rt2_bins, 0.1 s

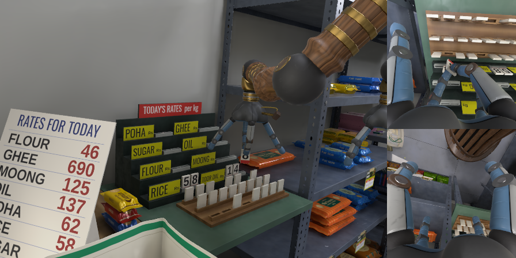R 399 79 181, 0 0 -100, 0 100 0, 195, tips 0 -110 179, 109 0 179, 0 109 179, -109 0 179. L 621 437 149, -1 0 -100, -98 22 0, 3, tips 0 11 179, 131 0 170, 0 -12 179, -127 0 171. Base. Camera -397 847 436, 96 -20 -20, -19 -98 7

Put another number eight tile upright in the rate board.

0 128 128 128 128 128 128 0 128 128 128 128 128 128 128 128 128 128 128 128 134 123 125 128 127 160 255 128 128 128 128 128 128 128 128 128 128 128 128 128 128 128
